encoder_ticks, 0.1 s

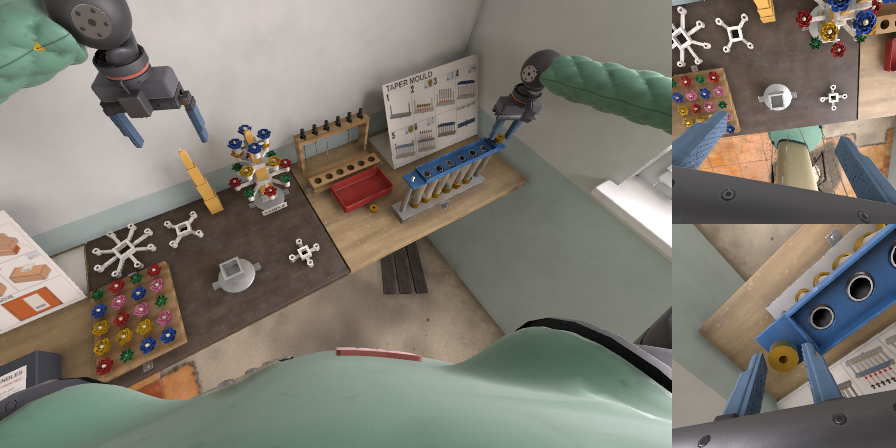R joints 69 67 -84 86 82 -75 -154, 774 -604 218, 0 0 -100, 11 99 0, 37. L joints 74 60 -68 130 -91 101 -112, 588 250 464, 0 0 -100, 0 -100 0, 110. Torso joints 947. Base. Camera 132 -10 841, 52 -6 -85, -12 -99 0
2829,2815,1091,3030,2985,1191,295,37,2891,2732,1278,3530,1014,3200,779,110,947,0,0,2048

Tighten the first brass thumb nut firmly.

2829,2816,1091,3031,2985,1191,293,37,2891,2732,1278,3529,1014,3200,779,110,947,0,0,2048
